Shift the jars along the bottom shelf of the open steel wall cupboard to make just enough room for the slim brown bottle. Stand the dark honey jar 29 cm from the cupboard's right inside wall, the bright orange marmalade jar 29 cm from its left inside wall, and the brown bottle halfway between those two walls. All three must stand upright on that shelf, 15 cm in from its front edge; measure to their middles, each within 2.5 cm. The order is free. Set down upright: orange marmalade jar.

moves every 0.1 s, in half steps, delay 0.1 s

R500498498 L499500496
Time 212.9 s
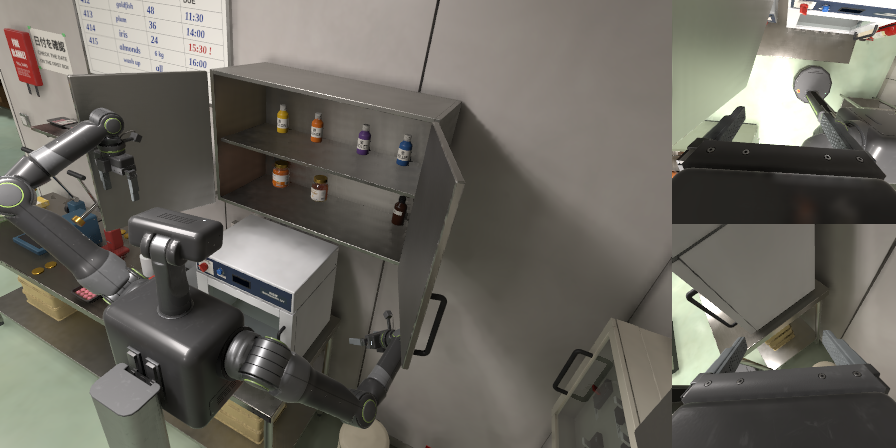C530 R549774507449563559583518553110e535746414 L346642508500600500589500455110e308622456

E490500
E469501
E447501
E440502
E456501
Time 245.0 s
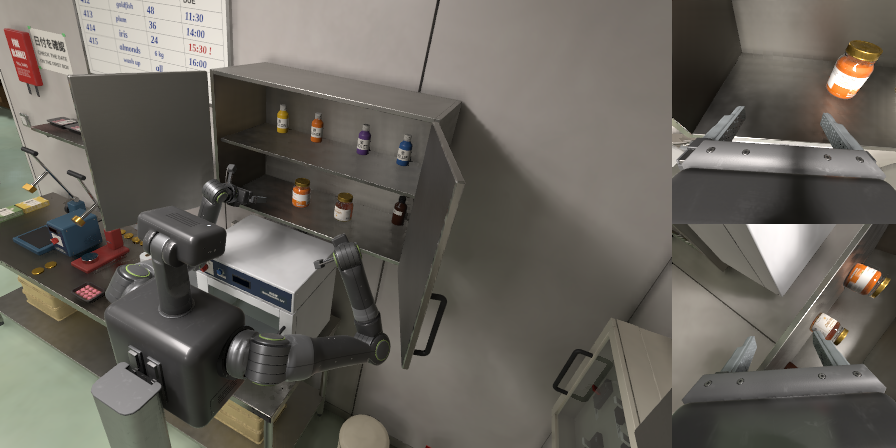C530 R521676513504550587447428544082e543715444 L431669579541542581589500455110e384714534

R526428526509502463500
R538440538504502463500
R551456549498504464500
R562474561493504463500
R570490571489506465500
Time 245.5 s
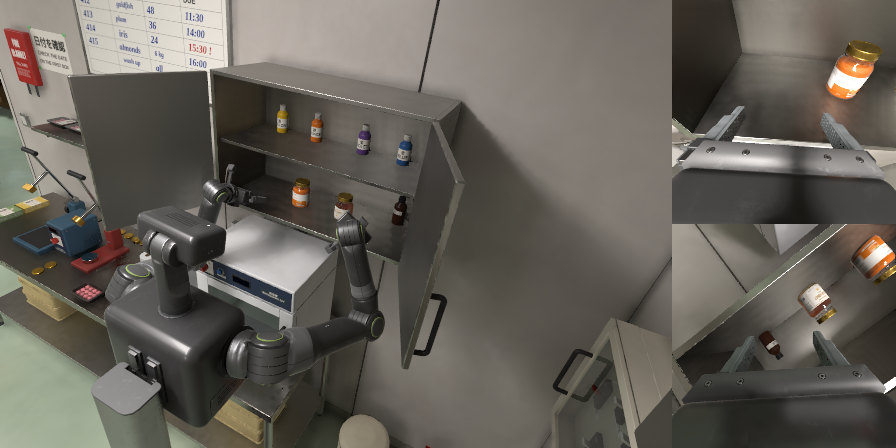C530 R532660524522543588426449544082e538704456 L431669579541542581589500455110e384714534

R574502575489506467500
R575512577489506467500
R576518574489504467500
R573520569487504468500
R565516558488504470500
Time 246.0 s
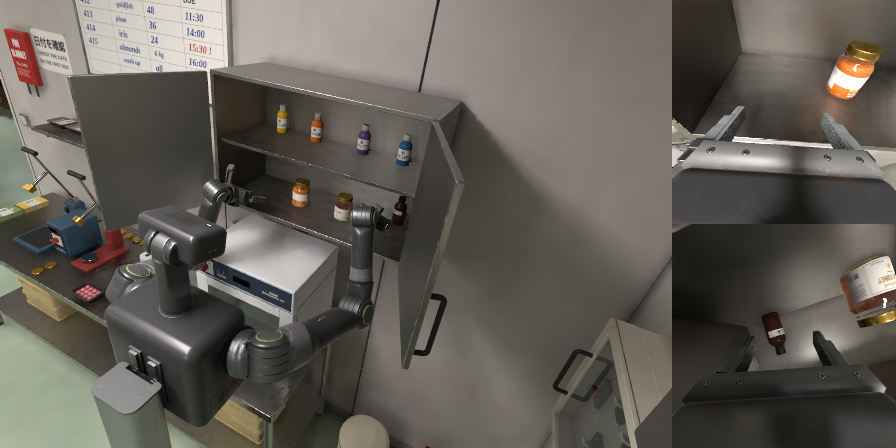C530 R553663546539545581416481551082e530702465 L431669579541542581589500455110e384714534

R551512545492502474500
R537510530496500481500
R523506517498500488500
R512502505
hold
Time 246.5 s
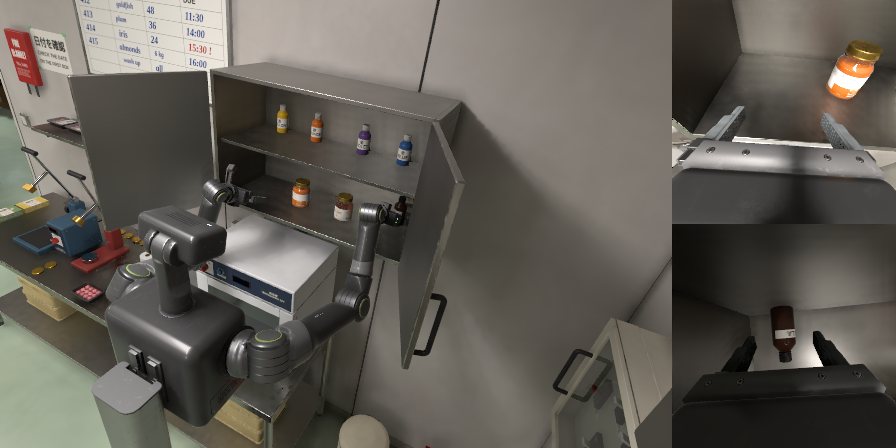C530 R564666556547542577415500552082e527699468 L431669579541542581589500455110e384714534

hold
hold
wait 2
R498498497 L501500497
R497496495
hold
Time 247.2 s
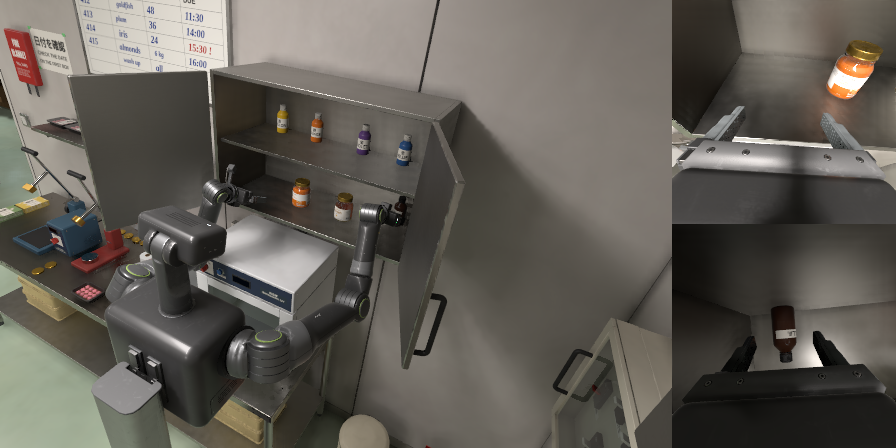C530 R565666556548542577415500552082e527699468 L432669579541542581589500455110e384714534

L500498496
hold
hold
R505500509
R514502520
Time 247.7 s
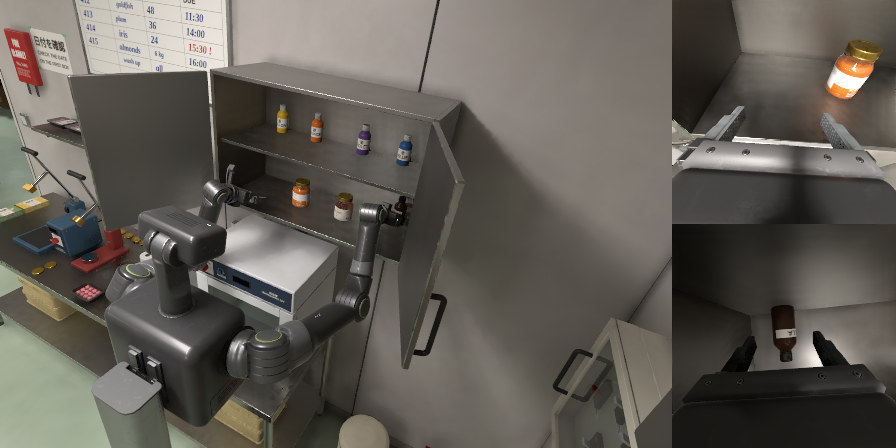C530 R565665556548542577415500552082e527699468 L432669579541542581589500455110e385714534

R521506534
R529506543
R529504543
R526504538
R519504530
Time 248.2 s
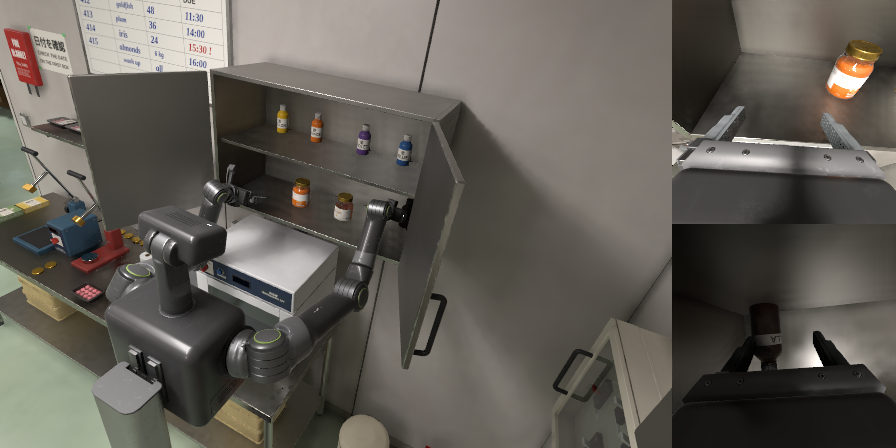C530 R572667568547542577415500552082e525691471 L432669579541542581589500455110e385714534

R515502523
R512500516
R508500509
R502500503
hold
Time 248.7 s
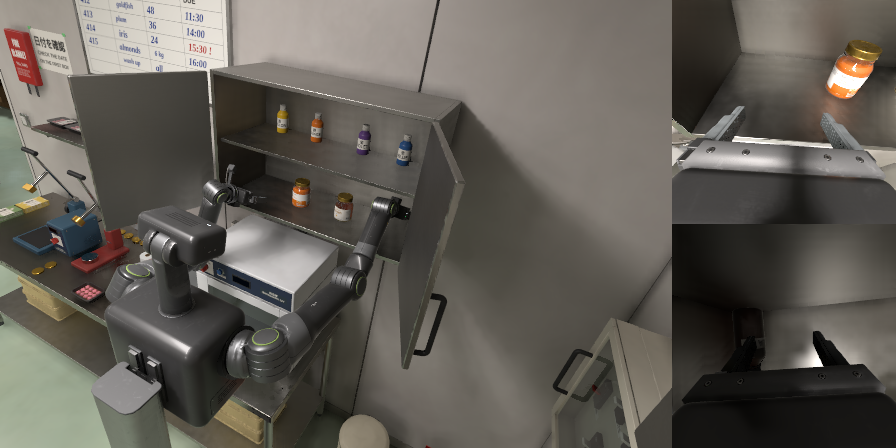C530 R576668574548542577415500553082e523682474 L432669579541542581589500455110e385714534

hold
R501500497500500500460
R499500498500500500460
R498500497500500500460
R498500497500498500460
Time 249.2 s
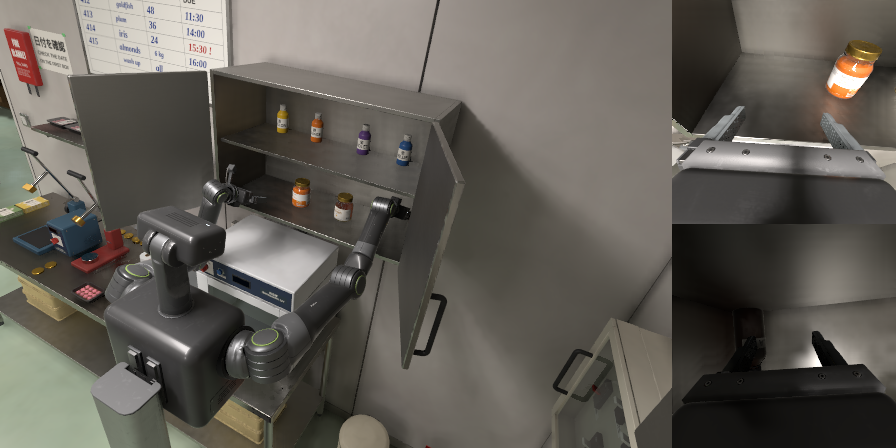C530 R576668574548542577415500553072e522681474 L432669579541542581589500455110e385714534

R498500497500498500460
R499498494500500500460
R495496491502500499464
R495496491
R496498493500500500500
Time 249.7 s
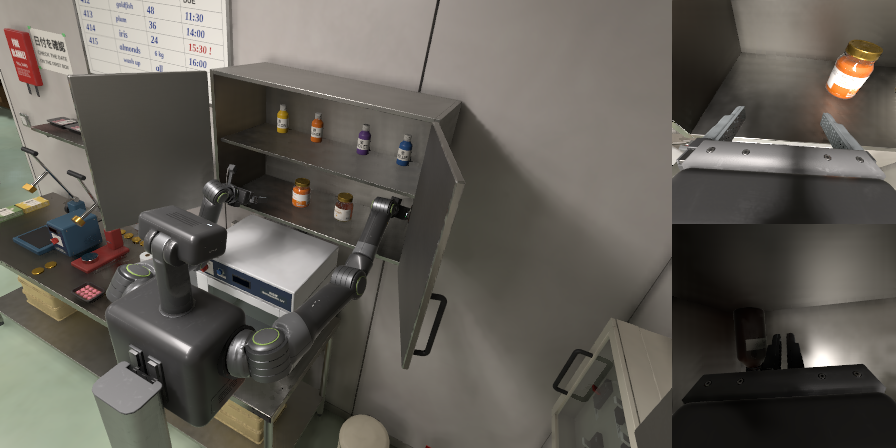C530 R576668574548542577415500553000e522682474 L432669579541542581589500455110e385714534

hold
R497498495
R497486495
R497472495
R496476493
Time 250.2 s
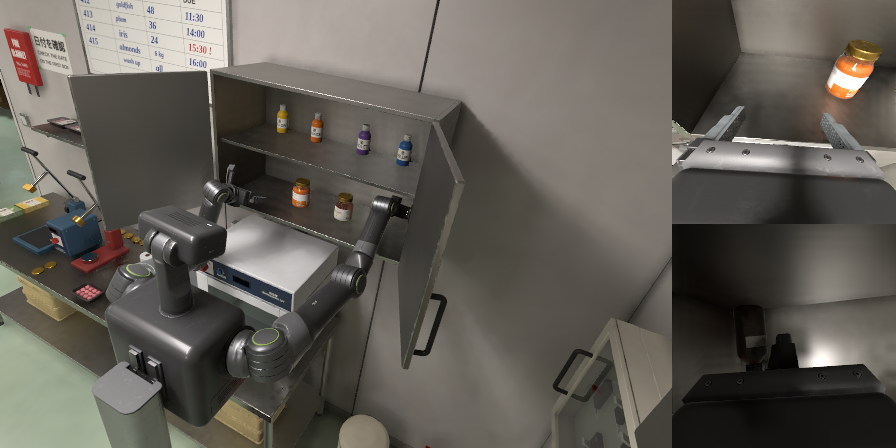C530 R577666575548542577415500553000e522680474 L432669579541542581589500455110e385714534

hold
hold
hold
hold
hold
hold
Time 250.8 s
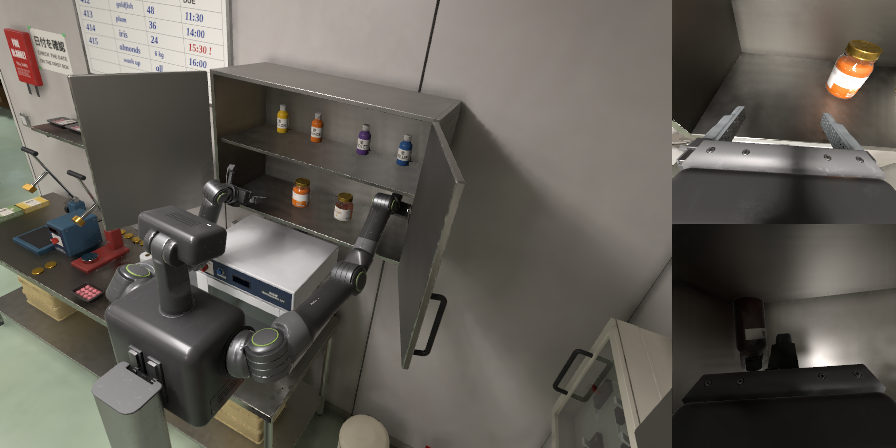C530 R577665574548542577415500553000e522678474 L432669579541542581589500455110e385714534

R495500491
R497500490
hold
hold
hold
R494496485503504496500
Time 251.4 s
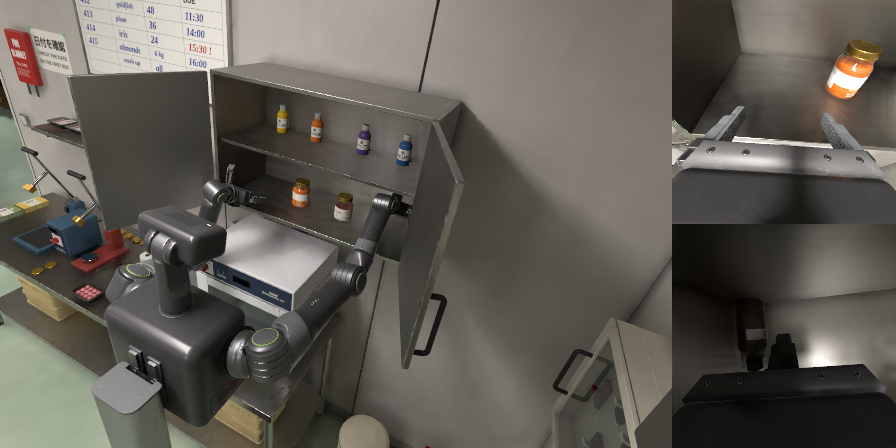C530 R577665574548542577415500553000e522678474 L432669579541542581589500455110e385714534

R491494475508508493540
R495490471513512490500
R505482468515518487500
R512478468517520486500
R519474473519522485500
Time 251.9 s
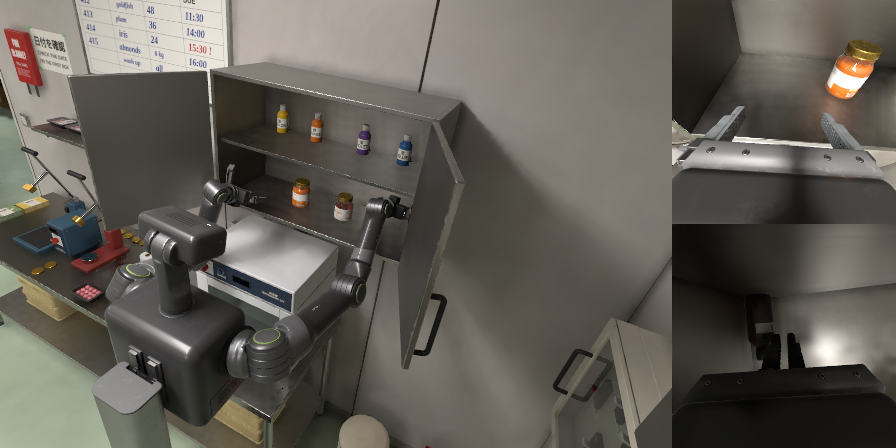C530 R576662569558532575421501561017e523690473 L432669579541542581589500455110e385714534

R522474478517520486500
R519478485515516489500
R516482488509510492500
R513486490506506494500
R508490491
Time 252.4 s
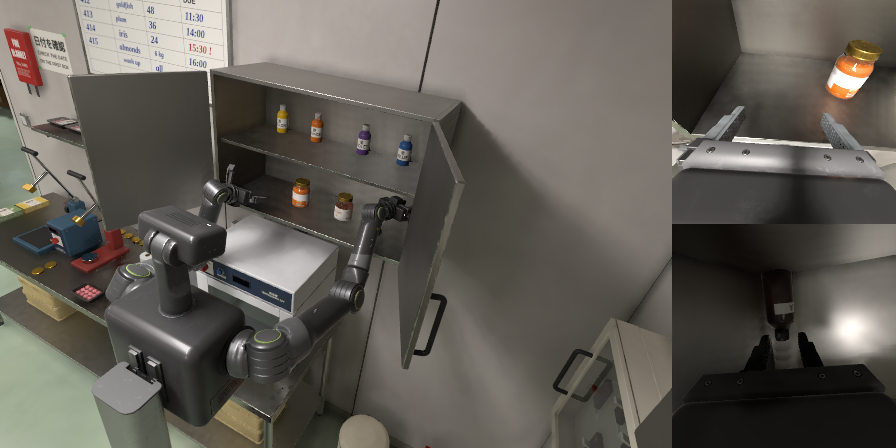C530 R582657564572514568431500573040e523695472 L432669579541542581589500455110e385714534

R502496492502502499500
hold
hold
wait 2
R498498497
R499498498
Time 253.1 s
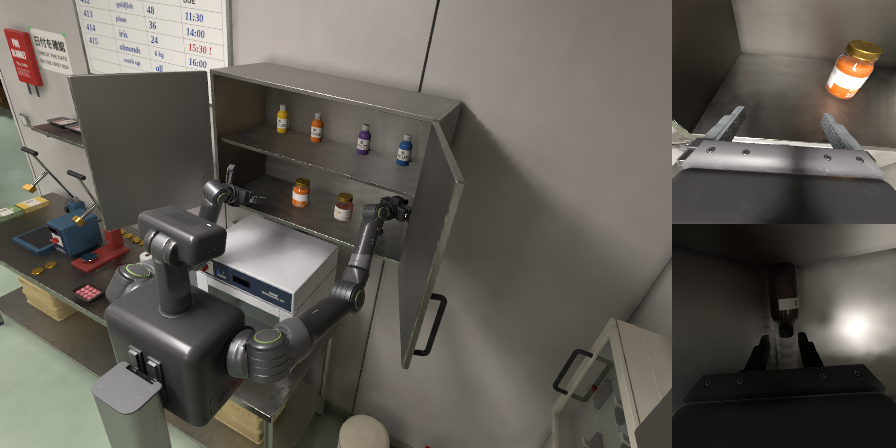C530 R583656564573512567433500574040e523695472 L432669579541542581589500455110e385714534

hold
hold
hold
R507498505
R518498515
R523498521
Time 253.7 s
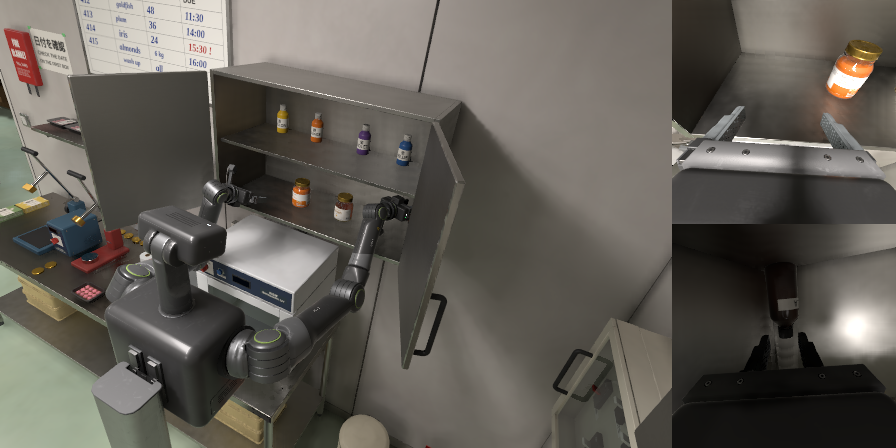C530 R584656565573512567433500574040e523693473 L432669579541542581589500455110e385714534

R524498523
R522498520
R517498514
R511498508
R507496501
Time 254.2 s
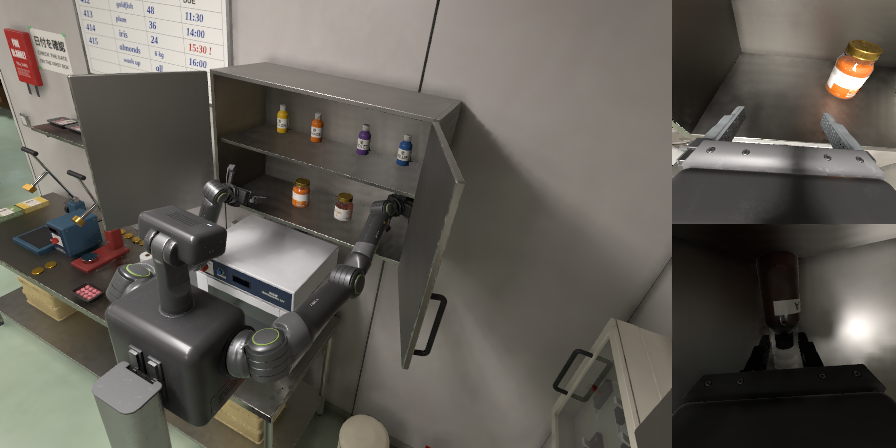C530 R591656572573512567433500574040e521680475 L432669579541542581589500455110e385714534

R502498495
hold
hold
R495500491500500500460
hold
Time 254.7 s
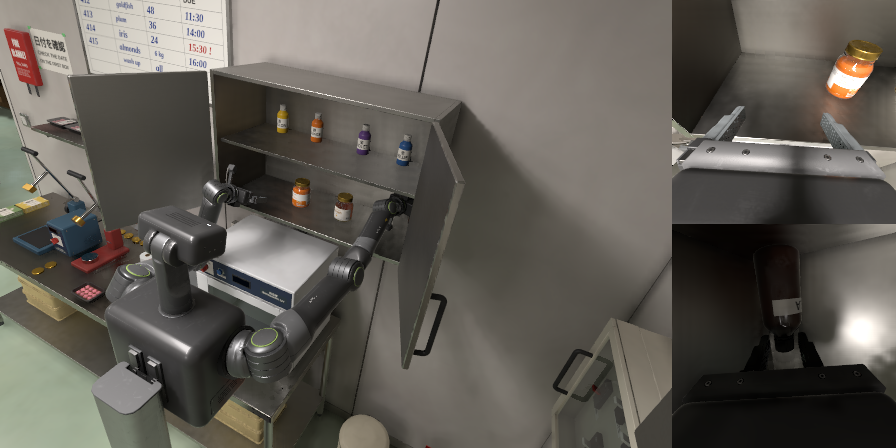C530 R593656573573512567433500574040e520675475 L432669579541542581589500455110e385714534

hold
hold
hold
hold
R493498488
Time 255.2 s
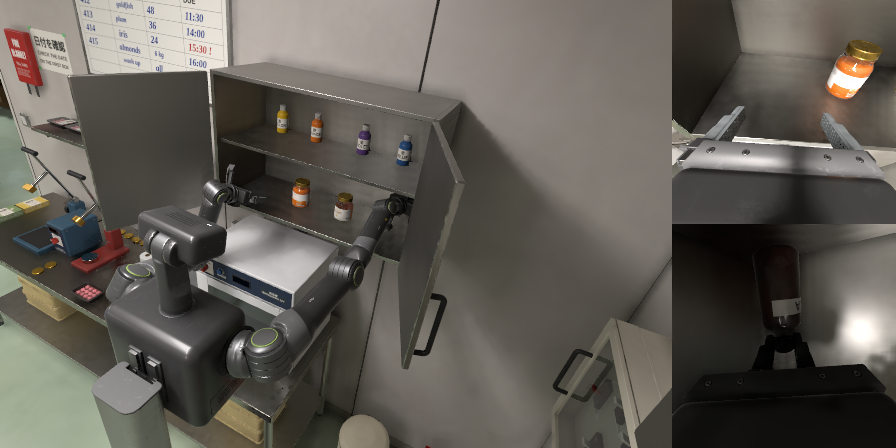C530 R593656574573512567433500574026e520674475 L432669579541542581589500455110e385714534

R492492486
R490484487
R488480484
R485480481
R489488485
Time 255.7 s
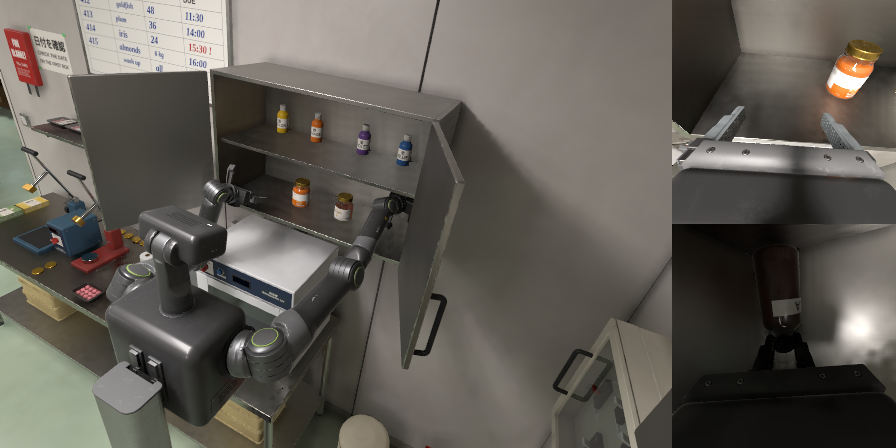C530 R592653573573512567433500574026e520675475 L432669579541542581589500455110e385714534

hold
R495498491
hold
hold
hold
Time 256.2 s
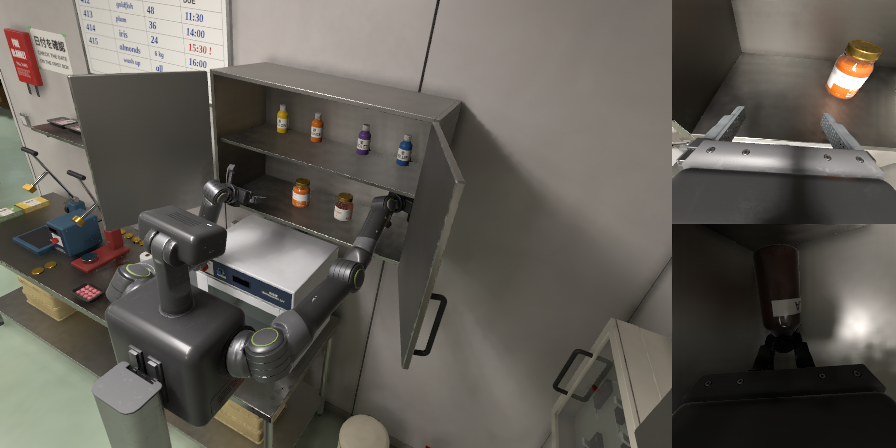C530 R591652572573512567433500574026e520676475 L432669579541542581589500455110e385714534

hold
R481498483
R464498472500498500500
R445498464502494499500
R430496457502492499500
R414498452500490500500
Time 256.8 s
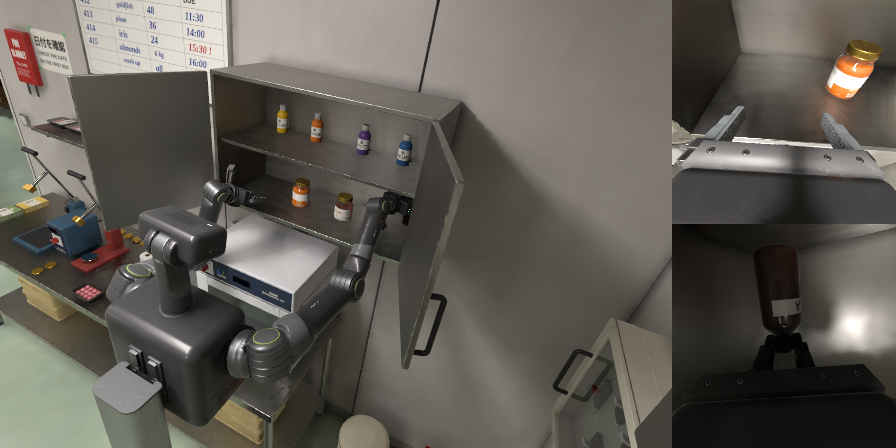C530 R584652568572512569431500572026e522688474 L432669579541542581589500455110e385714534

R403498454500488500500
R399498458502486499500
R397496464500484500500
R395498468500484500500
R394498470500484500500
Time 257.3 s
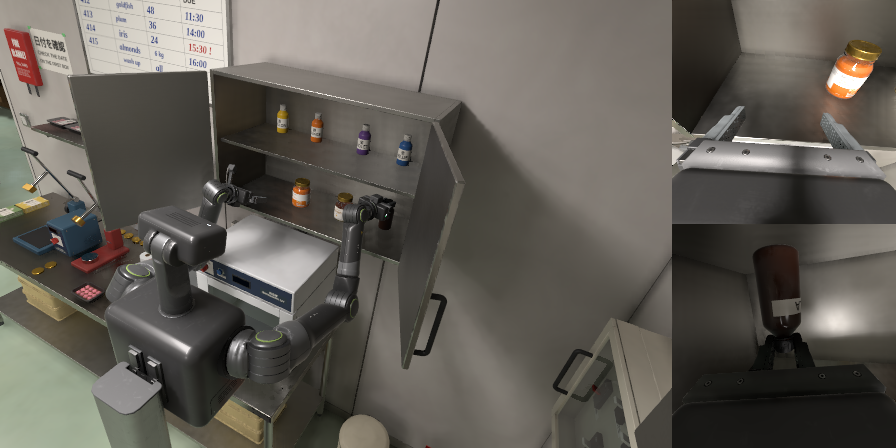C530 R558652557563512577423500563026e519705473 L432669579541542581589500455110e385714534

R393498477500482500500
R391498481500482500500
R390498488500482500500
R390496496500482500500
R389496507500482500500
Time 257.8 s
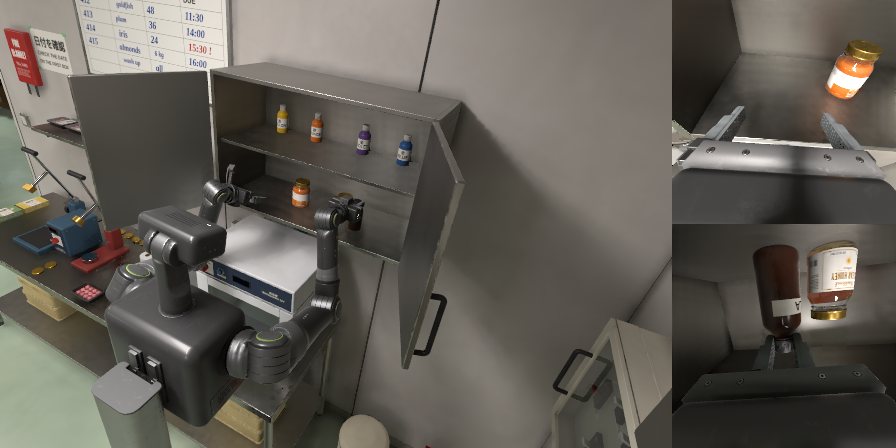C530 R528652552550512586413500550026e506712477 L432669579541542581589500455110e385714534

R394498516502484499500
R408498529502486499500
R424498540500486500500
R446498551500488500500
R464498559500490500500
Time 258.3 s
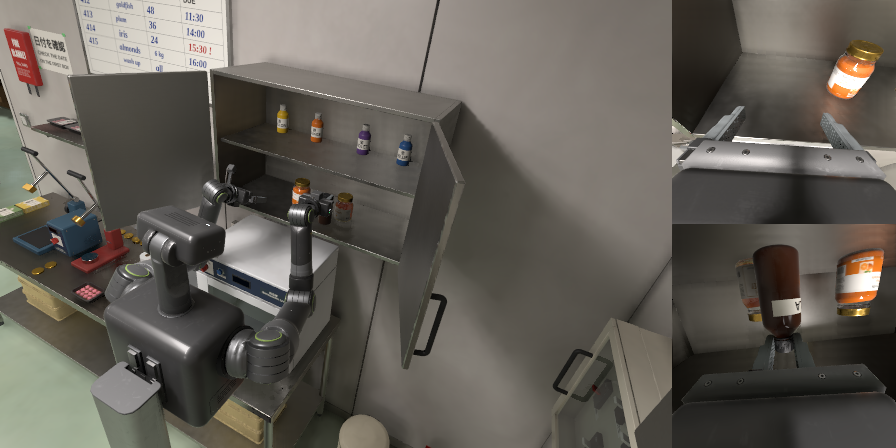C530 R501652559536512592407500537026e486713483 L431669579541542581589500455110e385714534

R485498568501492502500
R502498572501492502500
R512498567502494499500
R518502552502496499500
R515508531
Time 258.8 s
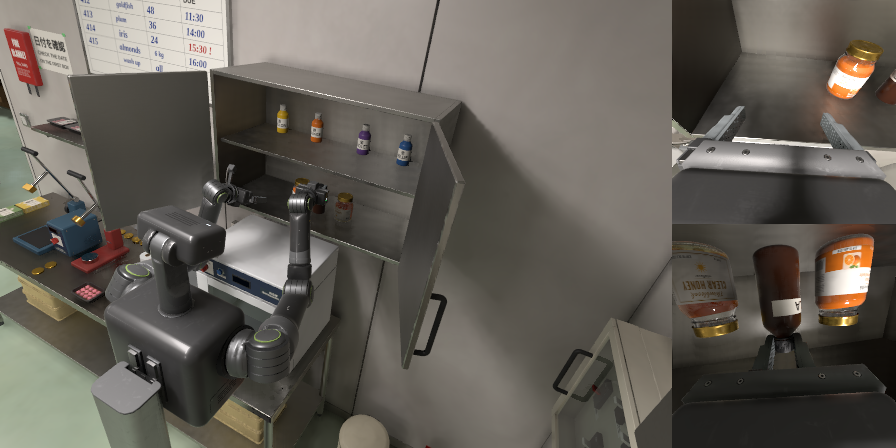C530 R497652579529512595405500530026e485705485 L432669579541542581589500455110e385714534

R509512511
R504512500
R503510496500500500520
hold
R504502495
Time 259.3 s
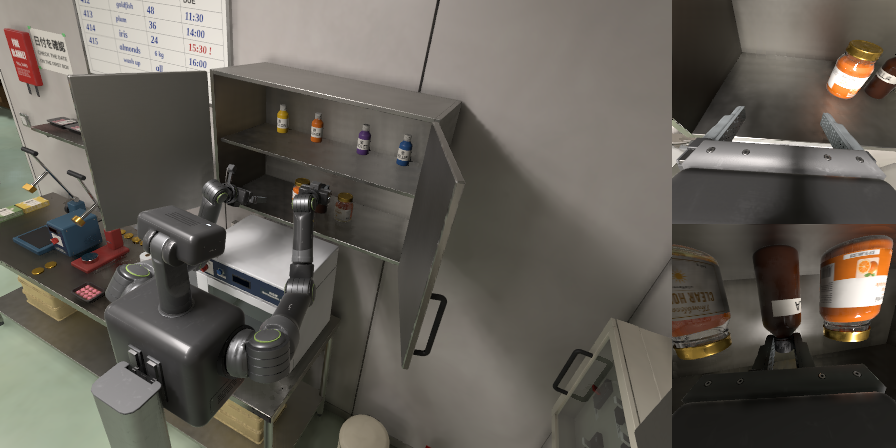C530 R499656584528512595404500529026e486705485 L431669579541542581589500455110e385714534

hold
hold
hold
hold
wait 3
R503498494
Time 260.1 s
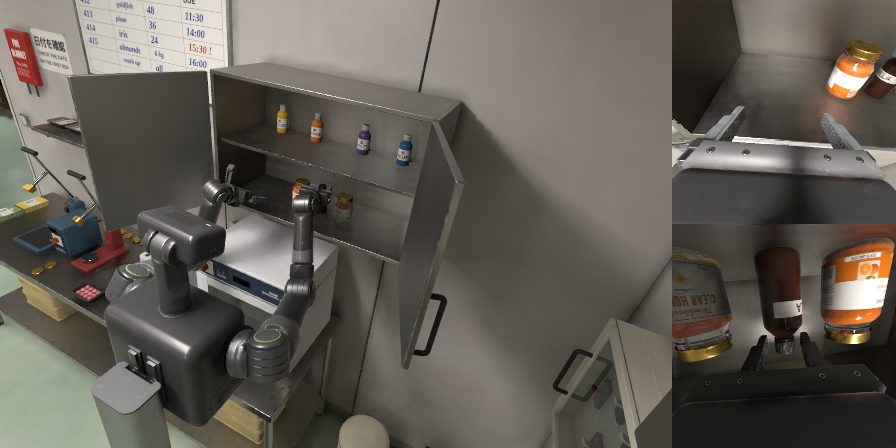C530 R499656584528512595404500529046e486705485 L431669579541542581589500455110e385714534

hold
hold
hold
R495498480
R492498461
R486498442
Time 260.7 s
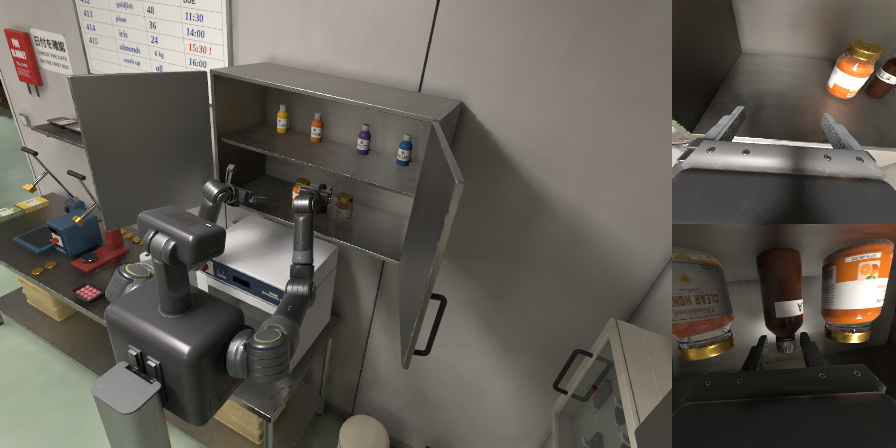C530 R499656583528512595404500529046e486706485 L432669579541542581589500455110e385714534

R483496425
R488496410
R499498404500500500540
R514498403500500500540
R528496404498502501540
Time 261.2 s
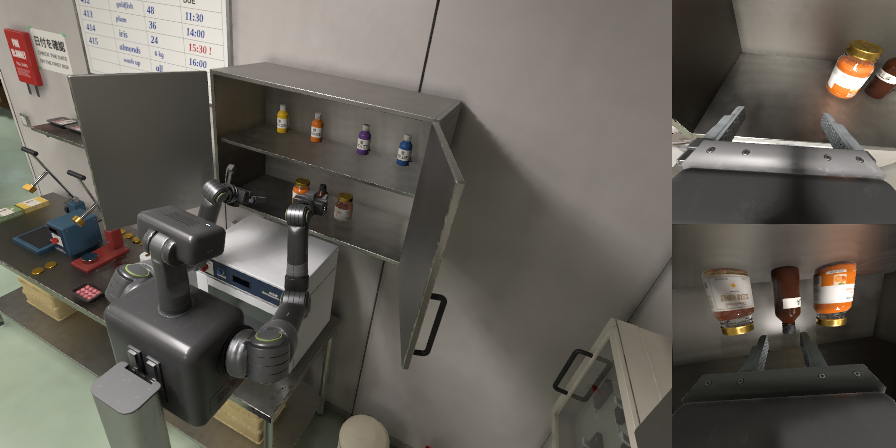C530 R496656562528512595404500528046e484716482 L431669579541542581589500455110e385714534

R540496408498502501540
R543496414500500500540
R541496426500500500533
R536494441
R527496458
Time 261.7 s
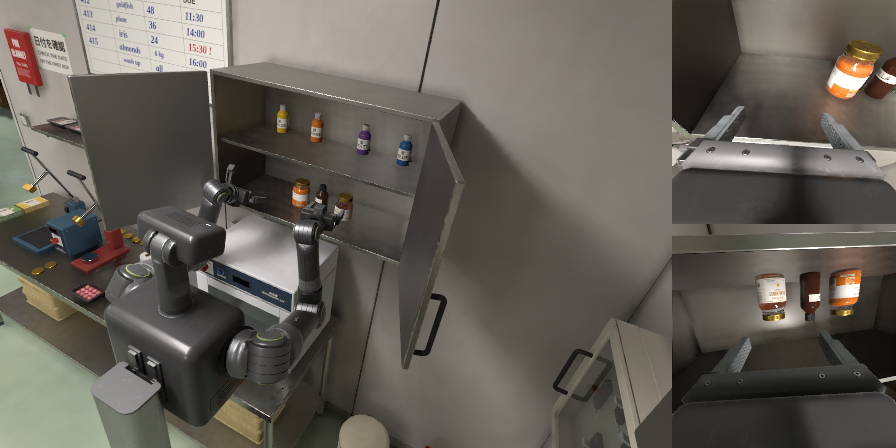C530 R505655539529512595404500529106e497720477 L432669579541542581589500455110e385714534

R517498472
R507498484
hold
hold
R499498498
